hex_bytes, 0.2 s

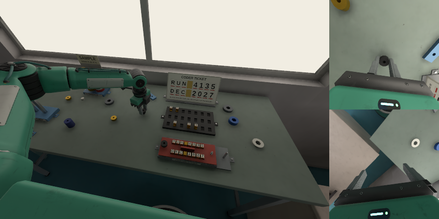R 602 333 197, 0 100 -1, -70 1 71, 110. L -122 530 506, 0 100 1, 50 -1 86, 29. Base. Camera 564, 0 72 70, 100 0 0

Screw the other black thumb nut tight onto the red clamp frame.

8008008008008008000007C67F86AB800800800CB0800800800
